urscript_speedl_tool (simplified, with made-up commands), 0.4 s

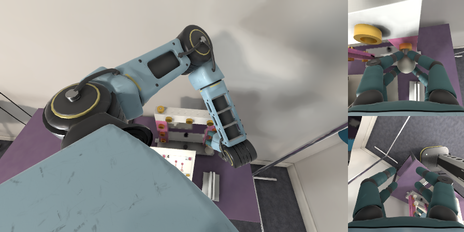R 483 421 -25, 0 100 0, -84 0 -54, 39, tips 18 -27 131, 19 28 131, -19 27 131, -19 -27 131. L 176 582 278, -2 80 59, 97 15 -17, 6, tips 20 10 128, 19 -12 129, -19 -17 130, -19 19 130. Base. Head 52 56. Camera 1541, 0 83 56, 100 0 0

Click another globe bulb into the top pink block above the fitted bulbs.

right: speedl(in_tool([0.002, 0.001, 0.000, 0.00, 0.00, 0.00]), a=5)
right: rq_move(167)
right: set_thumb([0.000, 0.000, 0.000])
right: set_index([0.000, 0.000, 0.000])
right: set_middle([0.000, 0.000, 0.000])
right: set_ring([0.000, 0.000, 0.000])
left: speedl(in_tool([0.014, -0.003, 0.018, 0.00, 0.00, 0.00]), a=5)
left: rq_move(255)
left: set_thumb([-0.001, -0.005, -0.003])
left: set_index([0.000, 0.008, -0.005])
left: set_middle([0.000, 0.007, -0.005])
left: set_ring([0.000, -0.008, -0.005])
set_base([0.000, 0.000, 0.000])
set_head([0.00, 0.00])
